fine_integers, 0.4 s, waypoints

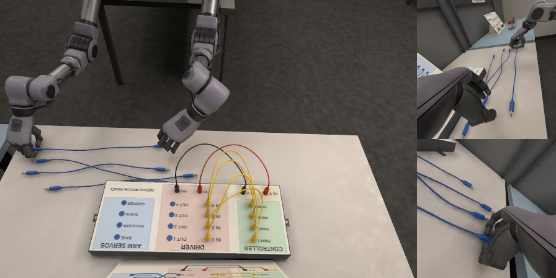R 684 -380 0, 0 0 -100, 99 -13 0, 6, tips 16 31 108, 22 61 109, 5 44 75, -11 40 67, -27 38 60. L 689 95 107, -20 -22 -96, -67 74 -3, 32, tips 15 -24 125, 23 -70 125, 5 -70 125, -13 -70 122, -33 -71 109. Base. Camera 1253 194 839, -61 3 -79, -1 100 4
68430,-38027,-46,-23552,-20745,58,576,1567,3145,10824,2213,6072,10931,500,4371,7468,-1127,3985,6657,-2705,3766,5981,68901,9509,10668,10245,-26777,1918,3171,1499,-2351,12465,2255,-7014,12535,500,-7031,12522,-1284,-7014,12182,-3307,-7088,10929,0,0,0

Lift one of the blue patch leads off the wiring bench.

68454,-38032,6,-23551,-20745,58,0,1567,3336,10824,2201,5446,10936,500,4372,7479,-1120,4025,6591,-2651,3727,5957,68906,9506,10675,10245,-26778,1919,3157,1507,-2334,12467,2278,-7039,12542,500,-7038,12519,-1284,-7019,12109,-3302,-7120,10902,23,31,1
